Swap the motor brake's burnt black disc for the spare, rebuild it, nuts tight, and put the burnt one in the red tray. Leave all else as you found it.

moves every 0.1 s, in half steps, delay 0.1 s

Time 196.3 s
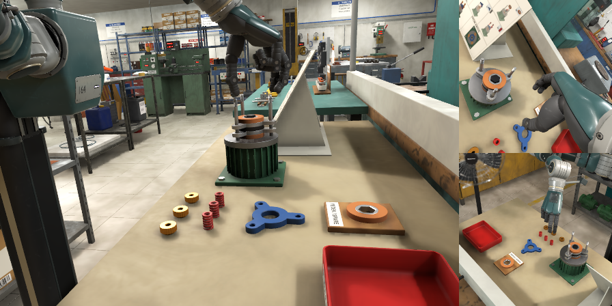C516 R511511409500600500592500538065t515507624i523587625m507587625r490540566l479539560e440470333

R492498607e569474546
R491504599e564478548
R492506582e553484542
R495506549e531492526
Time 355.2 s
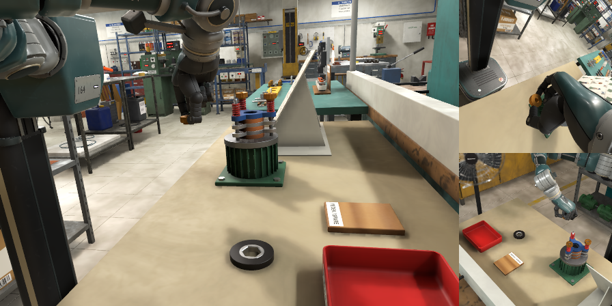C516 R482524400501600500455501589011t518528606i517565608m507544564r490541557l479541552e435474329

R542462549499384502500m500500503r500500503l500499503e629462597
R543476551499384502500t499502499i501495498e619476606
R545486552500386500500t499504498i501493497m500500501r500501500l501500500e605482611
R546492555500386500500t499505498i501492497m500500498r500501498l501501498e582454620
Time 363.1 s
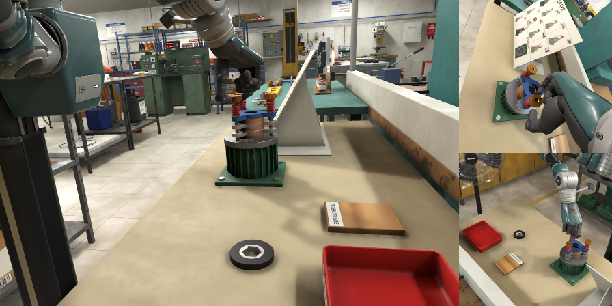C516 R503521421500600499553501585020t517522606i517572608m506543574r490540566l479540559e444468335

R498500506502404501500
R497500508502396501500
R497500508502390501500e572520549
R498500506500386500500e576508561
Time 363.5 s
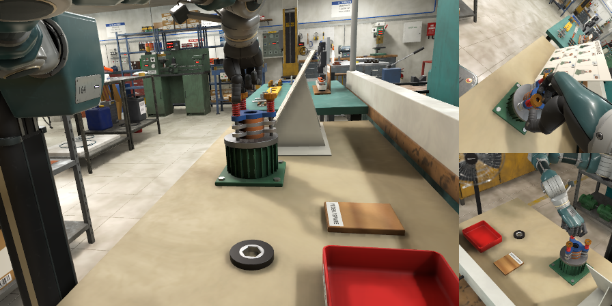C516 R503521421500600500485500599020t517522606i517572608m506543574r490540566l478539560e456474342

R496500505500384500500
R494500504500384500500e571504574
R494500504500386500500
R495498502498386499500e557494578
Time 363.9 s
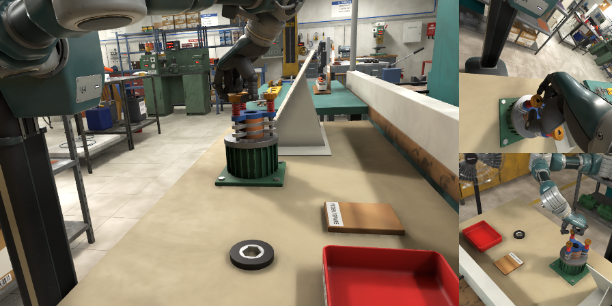C516 R503521422500600501418499557020t517522606i517572608m506543574r490540566l478539560e470475356

R495500502498384499500e545470575
R497498501496384499500t500503500i500497500e531434575
R497496501497386497500t501505500i501495500e515408571
R496496499497394497500e505422557
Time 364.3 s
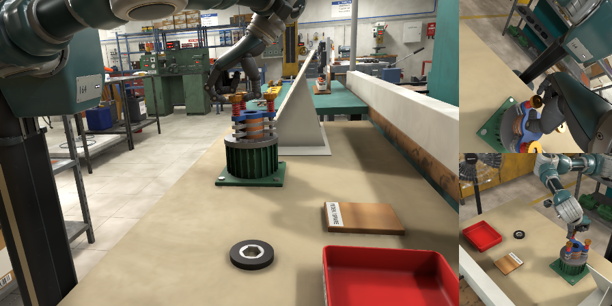C516 R502521422499600501402500479018t517523606i517570608m506543574r490540566l478539560e476464371

R497498497498430499500i500496500
Rt500499500i500499500
Rt500505498i501494497m500500499r500500499l501500499
Rt501516494i503485492m500500497r500500497l501500497
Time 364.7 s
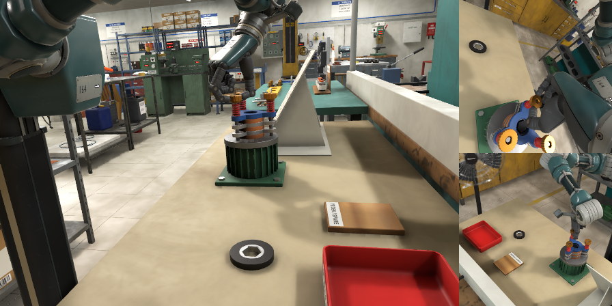C516 R502521421499600501419500441014t517525606i517566608m506543574r490540566l478539560e476459374

R499498504498508499500t503524488i505478486
R499498504498546499500t502521490i504481489m500500497r500500497l501500497e496500492
R499498504499588497500i504481490m500500497r500500497l501501497
R499498502501610498500t502518493i503483492m500500497r500500497e481506457
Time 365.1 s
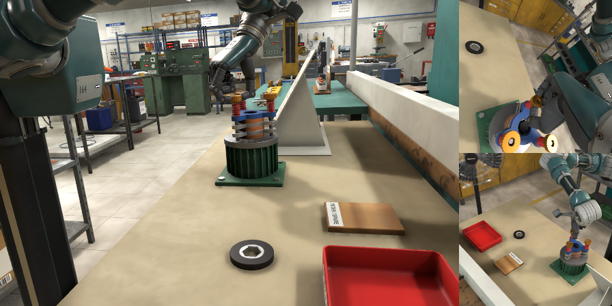C516 R502521421500600500408500460009t517529605i518563606m507543570r490540563l479539556e475460372

R499498502500614500500t502516494i503484493m500500497r500500497l500500498
R500500500500614500500t502513495i501487495m500500497r500500497l500500498e463502438
R502500501500616500500t503509496i498490496m500500497l500500498
R502500501501616498500t502506497i499492497m500500497r500501497l500501498e444518419
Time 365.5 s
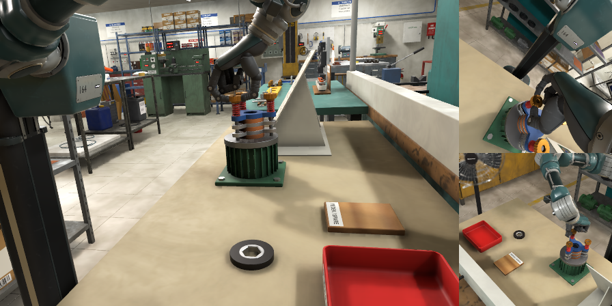C516 R502521421500600500408500539009t516529606i520564608m507543566r490540559l479540553e468460360

R502502501501616498500t502504498i499494498m500501498
R501502498501614498500t501502498i500495498m500501498l500501499
R501502498499614497500t500501499i500496499m500501499r499502499l500501500
R501502498499612497500t499500499m500500501r499502500l500501501
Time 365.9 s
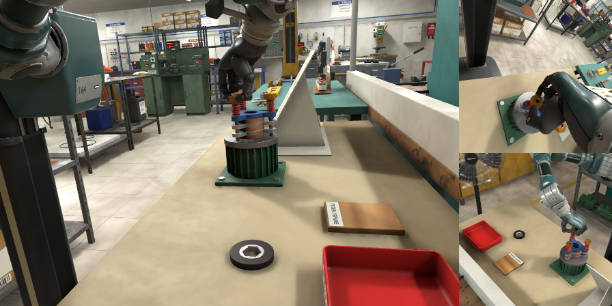C516 R503521421499600500466500594011t518529606i518565608m507544563r490541557l479541551e454462344

R501500496501610498500t500501499m500500503r500501501l500500502
R501500496501598498500t500503498i501493497m500500501l500500501e438462476
R501500498499586497500t500505498i502491497
R501500498499578497500m500501498r500501499l500500499
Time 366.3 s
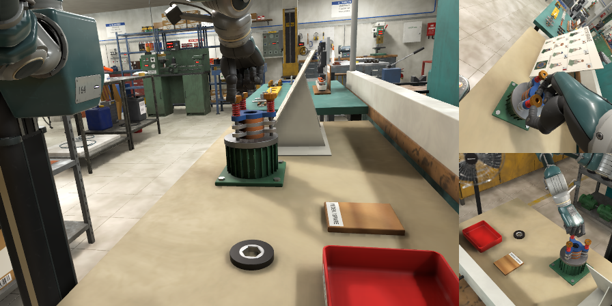C516 R503521421499600500538500593011t519528606i517565608m507544565r490542558l478541553e442454339

R499498497499570497500t499506498i501491497e472426524
R497498497499564497500t499506498i500493497r500501498l500501499e481434529
R499500497498562499500t499505498e493462521
R497500497498566499500t499503498i501495498e507494509
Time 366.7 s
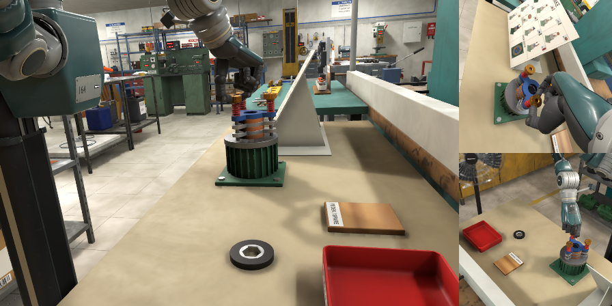C516 R503521421500600501577500563012t519528607i518564608m507545563r490543556l478542551e438442344

R499500497498574499500e525516502
R498500499498582499500e542526506
R498500499496592499500e562530522
R498500499496602499500
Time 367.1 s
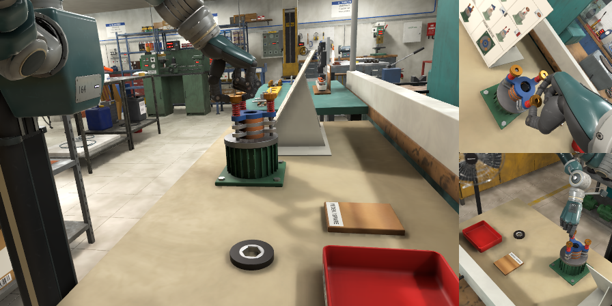C516 R502521420499600501599501514012t519528607i518565608m507545563r490543556l478542551e446446346

R497500501498612499500
R497498501498616499500
R497498501498616499500e563470603
R497500501497616501500
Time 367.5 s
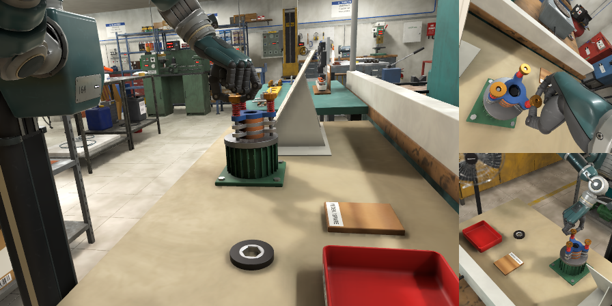C516 R502521420500600501580501440012t518528607i518564608m507545563r490543556l478542551e460441364

R497500501497616501500e545482594
R497500501497616501500
R497498501497588501500t500502499i501498499
Rt501500500i500499500
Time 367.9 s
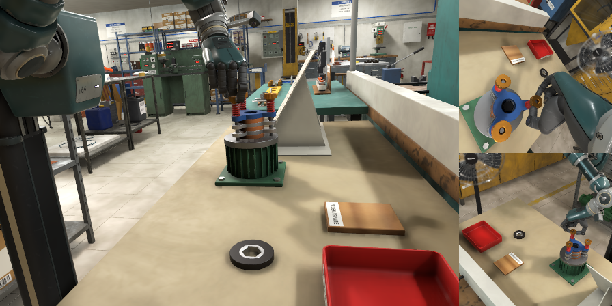C516 R502521421501600501511501401012t518528607i518564608m507545563r490543556l478542551e468440379

R498498499499484502500t501499500i500501500e494494498
R499498497500430500500t500498500i499501500
R499500497500396500500t500497500i500502500
R498500499500386500500t499497500i500503500e458502426
